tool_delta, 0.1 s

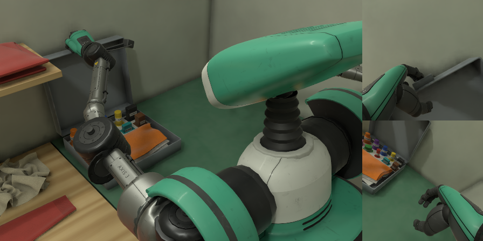R 154 618 1047, -12 99 4, -68 -11 72, 37, tips 15 21 125, 24 73 126, 6 73 125, -10 40 66, -21 39 59. L -317 479 1097, -33 71 62, 48 69 -54, 47, tips 15 -16 124, 23 -78 125, 6 -78 125, -10 -40 66, -21 -39 60. Base. Camera 789, 0 56 83, 100 0 0

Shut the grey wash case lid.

R500500500t500500500m500500500r500500500l500500500 L501501492492500498492t500496500i500504500m500505500r500500500l500500500 B500500500
